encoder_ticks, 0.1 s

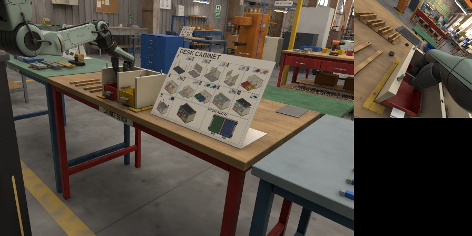R joints 18 2 98 -14 -62 21, 579 -186 951, 5 -4 -100, 81 -59 6, 0, tips 19 47 148, 30 64 150, 8 65 150, -14 52 67. Torso joints 836. Base. Camera -651 -597 1233, 93 11 -34, 13 -99 6
2249,2074,3168,1892,1340,2283,0,19,47,148,30,64,150,8,65,150,-14,52,67,836,0,0,2048

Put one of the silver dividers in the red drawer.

2252,2072,3140,1892,1371,2289,0,21,58,145,29,57,147,7,59,147,-14,52,67,836,0,0,2048
